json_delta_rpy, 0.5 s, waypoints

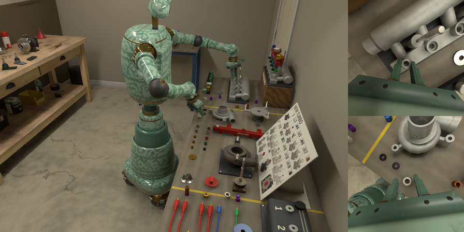R 381 -177 41, 34 36 -87, 72 -69 0, 40. L 568 405 69, 18 -17 -97, -70 -72 0, 22. Base. Camera 548 -1609 851, -19 84 -50, 97 23 0

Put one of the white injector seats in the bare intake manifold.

{"right": {"position": {"x": -0.1, "y": -0.2, "z": 0.1}}, "left": {"position": {"x": 0.5, "y": -0.1, "z": 0.2}, "rotation": {"roll": 0.0, "pitch": 0.0, "yaw": 0.5}, "grip": 0.34}, "base": {"forward": 0.1, "left": 0.0, "turn_left": 0.0}}
